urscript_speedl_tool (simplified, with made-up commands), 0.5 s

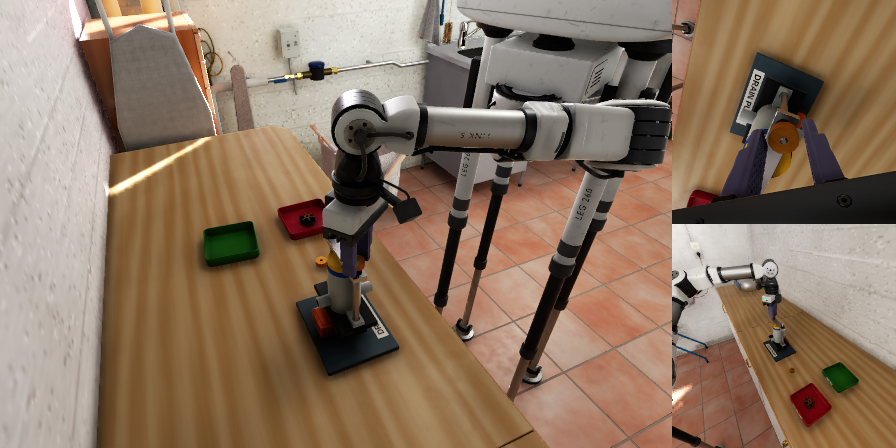R 22 424 476, 0 100 0, -52 0 -86, 34. Base. Camera 1561, -1 60 80, 100 2 0

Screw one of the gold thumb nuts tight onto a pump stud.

speedl(in_tool([0.001, -0.001, 0.000, 0.00, 0.00, -0.06]), a=5)
rq_move(255)
set_base([0.000, 0.000, 0.000])
